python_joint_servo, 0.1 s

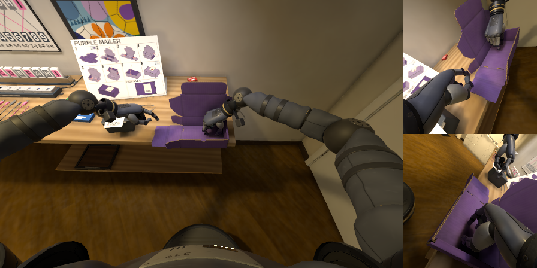R joints 70 29 -84 77 101 -56 -51, 554 -47 816, 1 -1 -100, 1 100 -1, 18, tips 16 22 124, 16 66 124, 6 44 70, -10 41 62, -21 40 56. L joints 64 65 -74 102 93 -45 -8, 535 241 884, -5 -17 -98, -77 64 -7, 0, tips 32 -78 94, 29 -110 121, 5 -40 64, -10 -38 59, -22 -37 54. Torso joints 657. Base. Head 0 52. Camera 122 0 1362, 62 0 -79, 0 -100 0
right.servo_j([1.224, 0.502, -1.470, 1.347, 1.770, -0.985, -0.896])
right.gripper.move(0.018)
right.move_thumb(0.016, 0.022, 0.124)
right.move_index(0.016, 0.066, 0.124)
right.move_middle(0.006, 0.044, 0.070)
right.move_ring(-0.010, 0.041, 0.062)
right.move_little(-0.021, 0.040, 0.056)
left.servo_j([1.122, 1.135, -1.287, 1.775, 1.617, -0.785, -0.136])
left.gripper.move(0.000)
left.move_thumb(0.032, -0.078, 0.094)
left.move_index(0.029, -0.110, 0.121)
left.move_middle(0.005, -0.040, 0.064)
left.move_ring(-0.010, -0.038, 0.059)
left.move_little(-0.022, -0.037, 0.054)
torso.move(0.657)
base.move(0.000, 0.000, 0.000)
head.move(0.001, 0.908)

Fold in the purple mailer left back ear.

right.servo_j([1.193, 0.496, -1.469, 1.320, 1.781, -0.971, -0.935])
right.gripper.move(0.025)
right.move_thumb(0.014, 0.021, 0.126)
right.move_index(0.014, 0.077, 0.127)
right.move_middle(0.006, 0.044, 0.071)
right.move_ring(-0.010, 0.041, 0.064)
right.move_little(-0.021, 0.040, 0.058)
left.servo_j([1.117, 1.123, -1.283, 1.749, 1.634, -0.780, -0.151])
left.move_thumb(0.032, -0.078, 0.095)
left.move_index(0.029, -0.111, 0.121)
left.move_ring(-0.010, -0.038, 0.058)
head.move(-0.001, 0.908)
